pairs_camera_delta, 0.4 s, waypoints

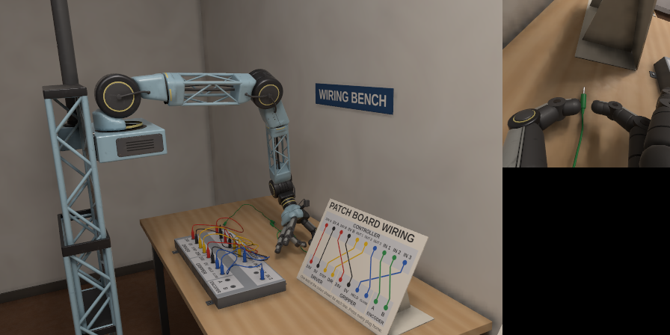R 221 302 1753, 35 80 -49, -83 2 -55, 16, tips 0 -21 158, 30 124 157, 0 18 160, -30 125 157. Base. Camera 765, -5 -97 -24

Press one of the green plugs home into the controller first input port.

position x=-1 y=+5 z=+1 rotation rx=+0.4 ry=-0.2 rz=+0.0 grip=-1 thumb thumb_x=+0 thumb_y=+0 thumb_z=+0 index index_x=+0 index_y=-1 index_z=+1 middle middle_x=+0 middle_y=-1 middle_z=+0 ring ring_x=+0 ring_y=-1 ring_z=+0 | base forward=+0 left=+0 turn_left=+0.0
